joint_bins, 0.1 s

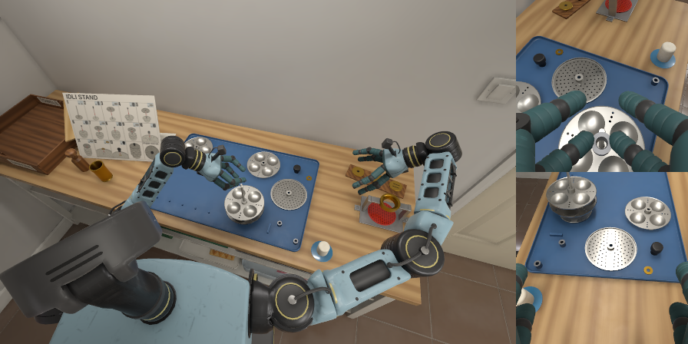R joints 93 73 -82 51 134 -106 -2, 472 -470 256, 13 75 -65, 98 -17 0, 112, tips 19 -66 131, 19 66 131, -19 66 131, -19 -66 131. L joints 49 10 -37 108 66 -89 75, 447 -87 245, 10 -75 -66, -99 -14 0, 24, tips 19 20 131, 19 -20 131, -19 -14 130, -19 14 130. Torso joints 679. Base. Camera -13 -201 892, 60 6 -80, 6 -100 -4

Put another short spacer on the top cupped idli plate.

128 128 128 128 128 128 128 255 128 128 128 128 128 128 128 128 128 128 128 128 127 127 127 127 127 130 127 56 128 128 128 128 128 128 128 128 128 128 128 128 128 128 128 128
